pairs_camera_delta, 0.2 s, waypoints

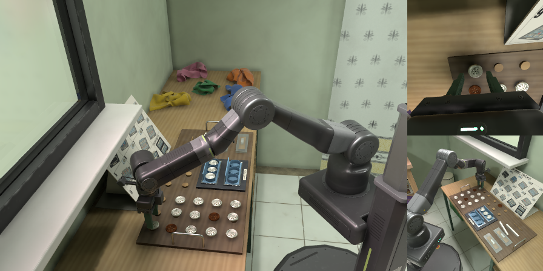R -172 278 1228, 4 84 54, 16 -54 83, 52. Base. Camera 938, -5 -84 -53

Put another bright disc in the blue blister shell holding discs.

position x=+0 y=+12 z=+8 | base forward=+0 left=+0 turn_left=+0.0
